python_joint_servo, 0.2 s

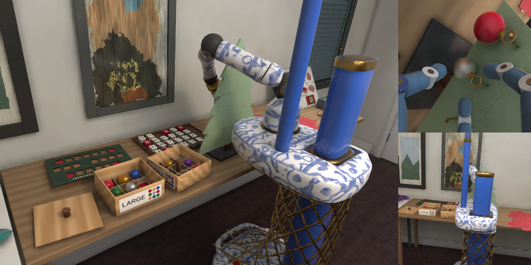R joints -33 65 -51 100 32 67 140, 402 -72 129, -52 -19 -83, -83 -11 55, 52, tips 0 -34 147, 29 17 147, -29 17 146. Torso joints 595. Base. Camera -538 944 707, 69 -59 -43, -63 -78 6
arm.servo_j([-0.580, 1.142, -0.884, 1.748, 0.562, 1.178, 2.437])
arm.gripper.move(0.052)
arm.move_thumb(0.000, -0.034, 0.147)
arm.move_index(0.029, 0.017, 0.147)
arm.move_middle(-0.029, 0.017, 0.146)
torso.move(0.595)
base.move(0.000, 0.000, 0.000)

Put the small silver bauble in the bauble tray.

arm.servo_j([-0.577, 1.152, -0.873, 1.763, 0.572, 1.154, 2.430])
arm.gripper.move(0.045)
arm.move_thumb(0.000, -0.030, 0.146)
arm.move_index(0.025, 0.014, 0.146)
arm.move_middle(-0.025, 0.015, 0.145)
